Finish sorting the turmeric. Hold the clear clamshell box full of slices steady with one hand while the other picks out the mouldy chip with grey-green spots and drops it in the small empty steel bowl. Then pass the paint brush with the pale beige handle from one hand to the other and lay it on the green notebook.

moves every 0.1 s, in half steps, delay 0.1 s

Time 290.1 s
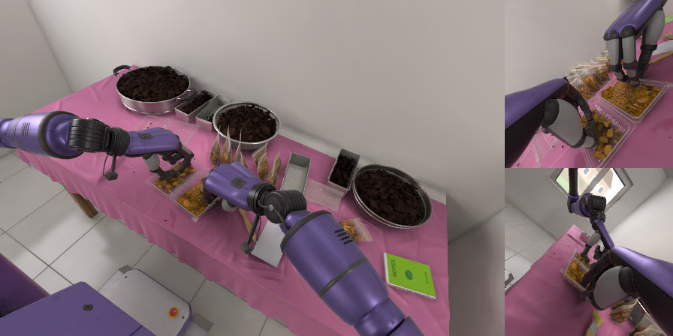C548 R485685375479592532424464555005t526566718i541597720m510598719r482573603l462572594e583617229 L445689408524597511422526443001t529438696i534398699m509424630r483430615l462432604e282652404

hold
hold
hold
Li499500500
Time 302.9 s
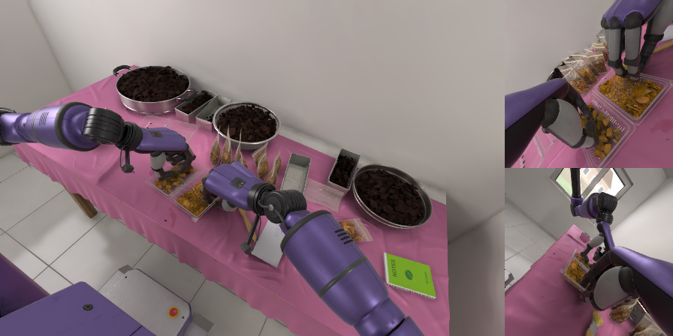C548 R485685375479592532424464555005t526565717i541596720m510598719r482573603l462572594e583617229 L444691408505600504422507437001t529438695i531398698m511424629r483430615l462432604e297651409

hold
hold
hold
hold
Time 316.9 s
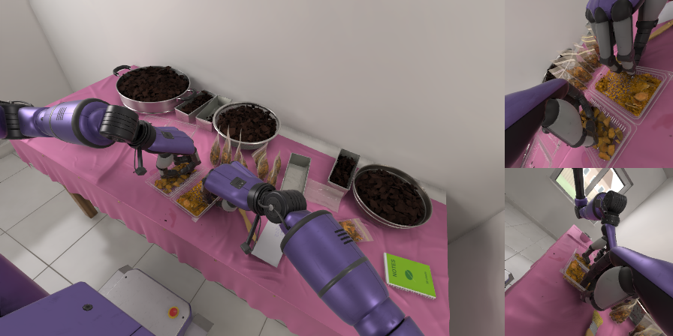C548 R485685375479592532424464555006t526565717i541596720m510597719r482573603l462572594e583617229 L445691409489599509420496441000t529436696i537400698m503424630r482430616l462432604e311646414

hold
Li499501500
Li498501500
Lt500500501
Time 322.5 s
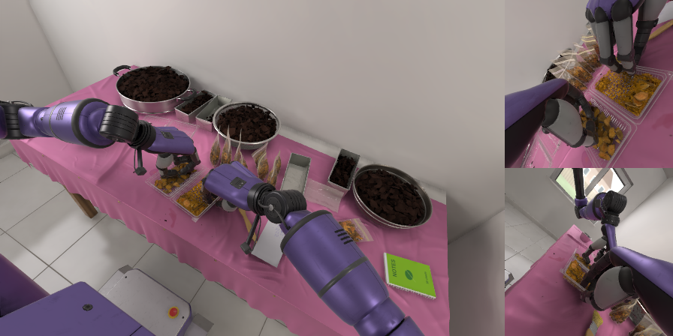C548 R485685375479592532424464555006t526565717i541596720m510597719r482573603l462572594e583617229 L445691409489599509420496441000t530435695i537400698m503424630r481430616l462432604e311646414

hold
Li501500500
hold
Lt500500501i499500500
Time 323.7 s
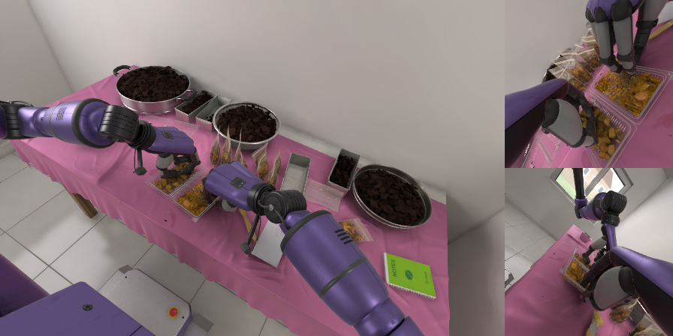C548 R485685375479592532424464555006t526565717i541596720m510597719r482573603l462572594e583617229 L445691409489599509420496441000t529435696i538400698m502424630r482430616l462432604e311646414

Lt500501501
hold
hold
hold
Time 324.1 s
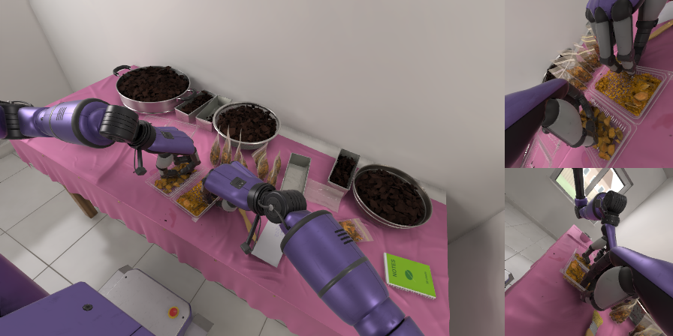C548 R485685375479592532424464555006t526565717i541596720m510597719r482573603l462572594e583617229 L445691409489599509420496441000t529435696i538400698m502424630r482430616l462432604e311646414

hold
hold
hold
hold
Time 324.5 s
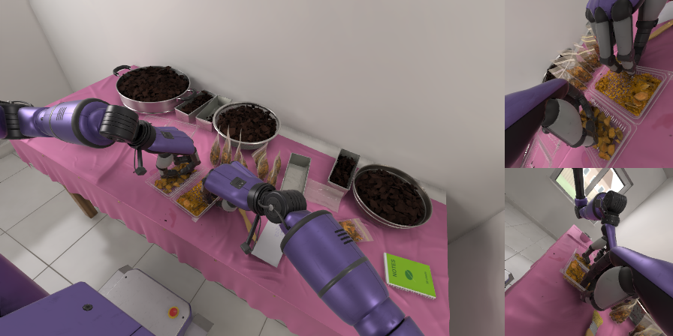C548 R485685375479592532424464555006t526565717i541596720m510597719r482573603l462572594e583617229 L445691409489599509420496441000t529435696i538400698m502424630r482430616l462432604e311646414

hold
hold
hold
hold
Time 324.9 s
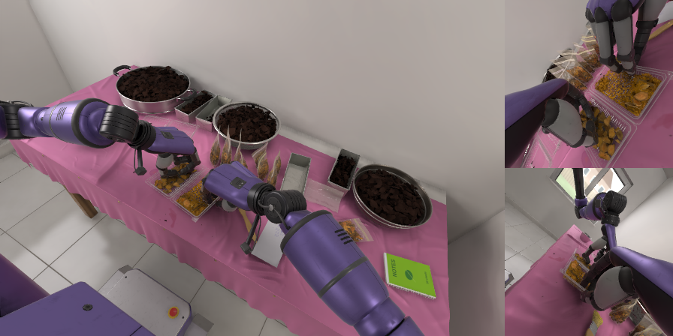C548 R485685375479592532424464555006t526565717i541596720m510597719r482573603l462572594e583617229 L445691409489599509420496441000t529435696i538400698m502424630r482430616l462432604e311646414

Lt501502501
hold
Lr499500500
Lt500501501
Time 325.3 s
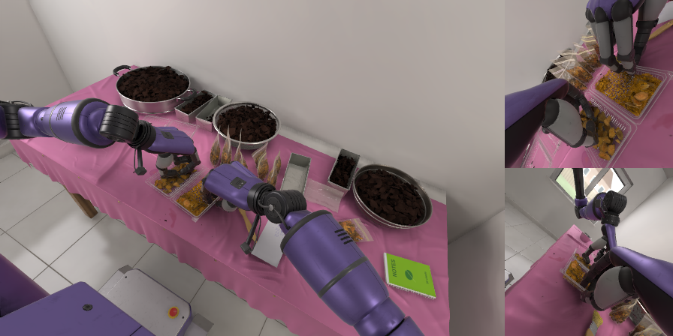C548 R485685375479592532424464555006t526565717i541596720m510597719r482573603l462572594e583617229 L445691409489599509420496441000t530436696i538400698m502424630r482430616l462432604e311646414

hold
hold
hold
Lm501500500
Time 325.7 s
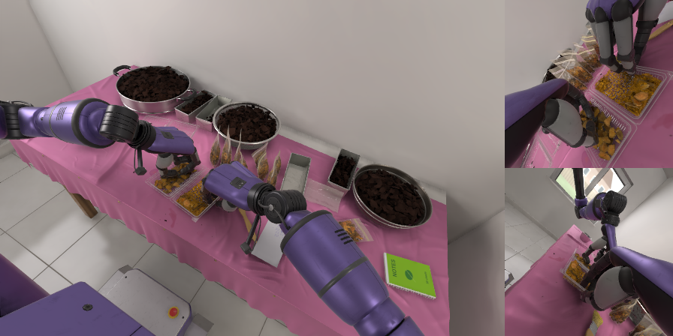C548 R485685375479592532424464555006t526565717i541596720m510597719r482573603l462572594e583617229 L445691409489599509420496441000t529436696i538400698m502424630r481430616l462432604e311646414

Li499500500
hold
hold
hold
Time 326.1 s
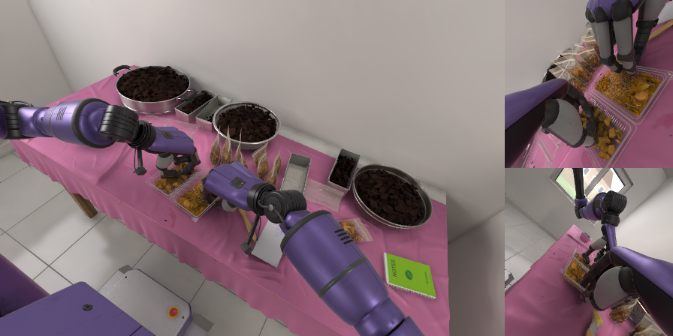C548 R485685375479592532424464555006t526565717i541596720m510597719r482573603l462572594e583617229 L445691409489599509420496441000t529436696i537400698m503424630r481430616l462432604e311646414

hold
hold
hold
hold
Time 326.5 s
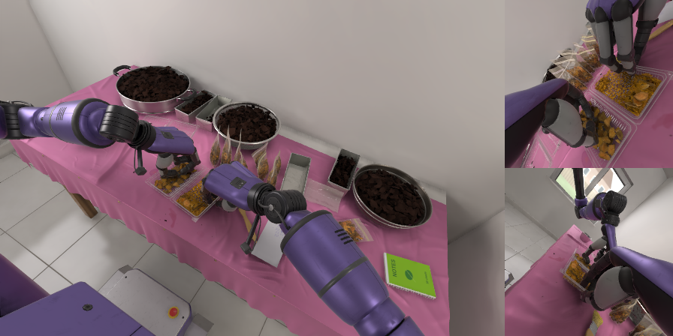C548 R485685375479592532424464555006t526565717i541596720m510597719r482573603l462572594e583617229 L445691409489599509420496441000t529436696i537400698m504424630r481430616l462432604e311646414

hold
Lt500500501
Lt499500500
Lt499500500
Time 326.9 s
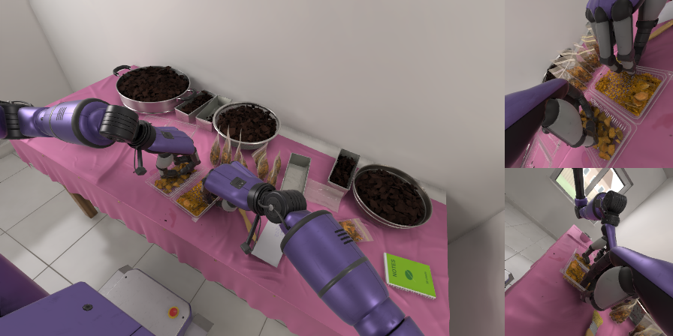C548 R485685375479592532424464555006t526565717i541596720m510597719r482573603l462572594e583617229 L445691409489599509420496441000t529436696i537400698m504424630r481430616l462432604e311646414

Lt500500499
Lt501500500i499501500
Li498501500
Li498501500
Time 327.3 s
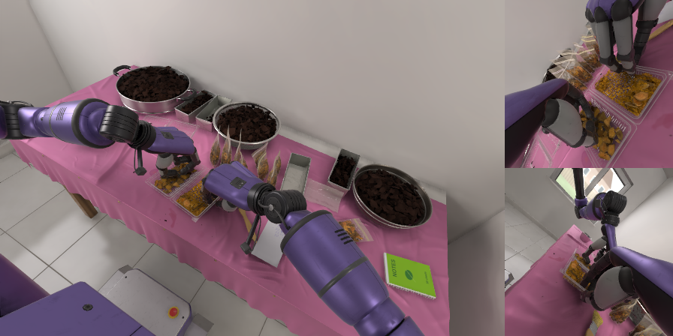C548 R485685375479592532424464555006t526565717i541596720m510597719r482573603l462572594e583617229 L445691409489599509420496441000t529435695i537400698m504424630r481430616l462432604e311646414

Li498501500
Li498501499
Lt500501501m499499501
Li499501499
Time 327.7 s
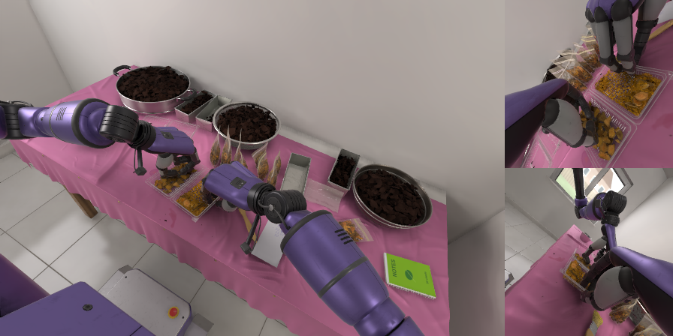C548 R485685375479592532424464555006t526565717i541596720m510597719r482573603l462572594e583617229 L445691409489599509420496441000t529435695i535400699m504425629r481430616l462432604e311646414

Li502501500m498499501
Li503500500
Li503500500
hold
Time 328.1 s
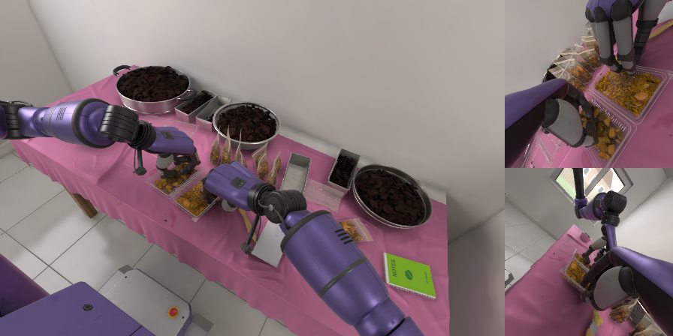C548 R485685375479592532424464555006t526565717i541596720m510597719r482573603l462572594e583617229 L445691409489599509420496441000t529435696i538400698m502424630r481430616l462432604e311646414

hold
hold
hold
Li499500500
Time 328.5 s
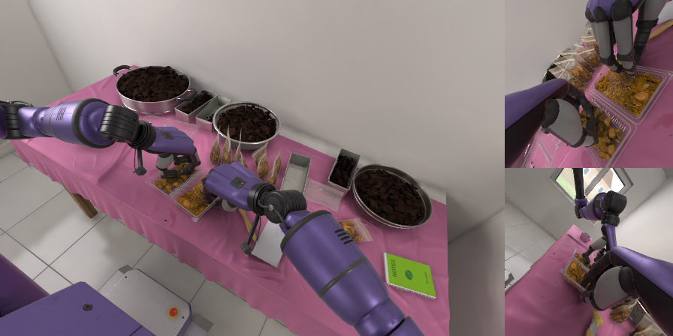C548 R485685375479592532424464555006t526565717i541596720m510597719r482573603l462572594e583617229 L445691409489599509420496441000t529435696i539400698m502424630r481430616l462432604e311646414

hold
Lt500502501
hold
hold
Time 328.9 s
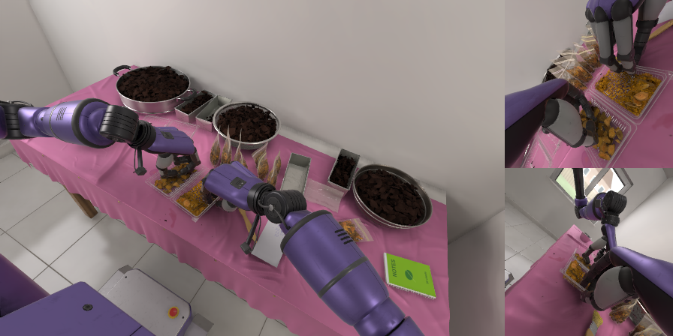C548 R485685375479592532424464555006t526565717i541596720m510597719r482573603l462572594e583617229 L445691409489599509420496441000t529435696i538400698m502424630r481430616l462432604e311646414

hold
Li499500500
hold
hold
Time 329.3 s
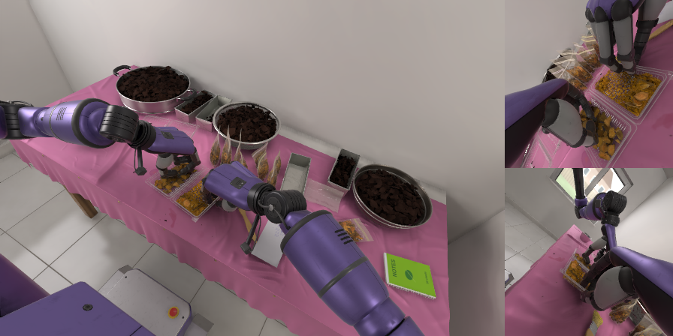C548 R485685375479592532424464555006t526565717i541596720m510597719r482573603l462572594e583617229 L445691409489599509420496441000t529435696i538400698m502424630r481430616l462432604e311646414

hold
Lr501500500
hold
hold
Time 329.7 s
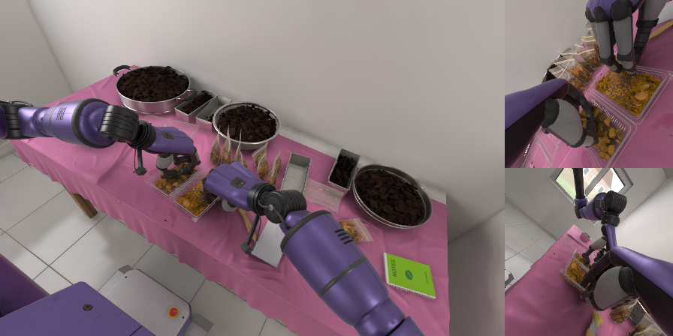C548 R485685375479592532424464555006t526565717i541596720m510597719r482573603l462572594e583617229 L445691409489599509420496441000t529435696i538400698m502424630r482430616l462432604e311646414

hold
hold
Li500501500
Lt499502501
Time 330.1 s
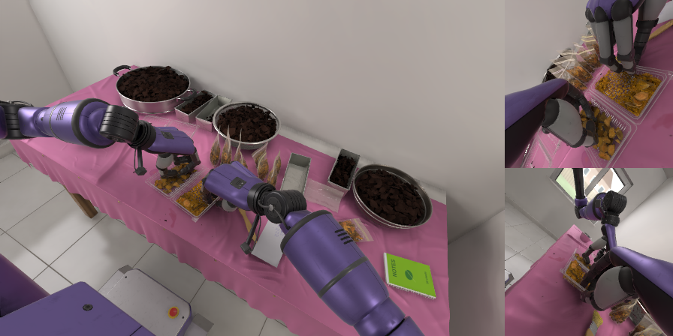C548 R485685375479592532424464555006t526565717i541596720m510597719r482573603l462572594e583617229 L445691409489599509420496441000t529435696i538400698m502424630r482430616l462432604e311646414

Lr499500500
hold
hold
Lt500501501
